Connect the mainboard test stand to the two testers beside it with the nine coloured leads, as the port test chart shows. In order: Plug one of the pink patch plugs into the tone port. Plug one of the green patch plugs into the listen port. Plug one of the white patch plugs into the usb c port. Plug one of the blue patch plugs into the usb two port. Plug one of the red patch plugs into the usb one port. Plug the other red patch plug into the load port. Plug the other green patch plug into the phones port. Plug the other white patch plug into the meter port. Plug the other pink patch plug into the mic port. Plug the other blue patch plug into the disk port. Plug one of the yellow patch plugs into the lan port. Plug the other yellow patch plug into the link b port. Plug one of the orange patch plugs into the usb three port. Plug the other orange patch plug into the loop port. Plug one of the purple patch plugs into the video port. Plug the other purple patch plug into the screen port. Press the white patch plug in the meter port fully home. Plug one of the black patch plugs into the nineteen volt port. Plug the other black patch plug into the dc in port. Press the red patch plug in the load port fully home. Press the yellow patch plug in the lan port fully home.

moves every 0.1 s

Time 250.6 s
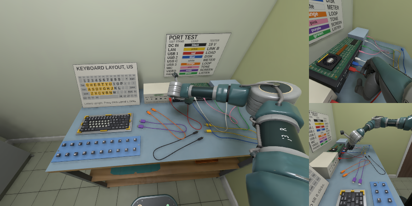C545 R549621379497588546600500508006t518532607i518563608m506543574r490540566l479539560e586553306 E496545

hold
hold
R501499498t500499500i500501500
R508500493500504500500t499494500i499505500
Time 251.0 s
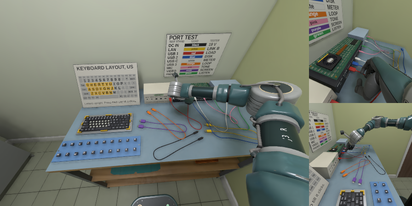C545 R550621379497588546600500508007t517531607i518563608m506543574r490540566l479539560e587553305 E496545

R518500487500508500500
R531501479499514500500t500496500
R540501473499518500500
R547502468499521500500
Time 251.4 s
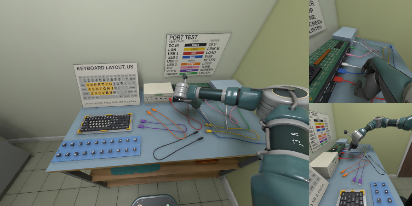C545 R564621370506589546599500487014t517526607i517568608m506543574r490540566l479539560e593554301 E496545

R551502467499522500500
R552502466499523500500
R552502466499523500500
R552502466499523501500
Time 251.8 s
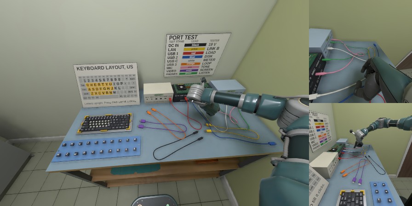C545 R586622356520589540590500456014t517526607i517568608m506543574r490540566l479539560e603555291 E496545

R552502466499524501500
R553502466499524500500
R552502466498523500500
R553501466499523501500e517499474
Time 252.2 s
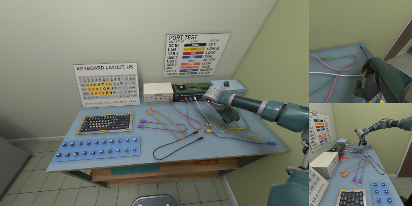C545 R606623344530590532573500432014t517526607i517568608m506543574r490540566l479539560e612556280 E496545

R553501467499523501500
R553502467499523501500
R552502466499523501500
R553501466500523500500
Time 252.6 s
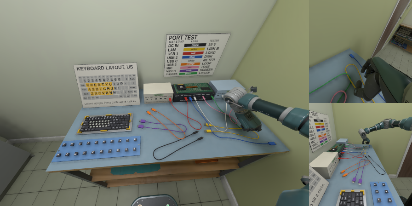C545 R631625328537591518543500410014t517526607i517568608m506543574r490540566l479539560e618556269 E496545

R552501466500523500500
R549502468500522501500
R544503472500520501500
R529508481500513500500
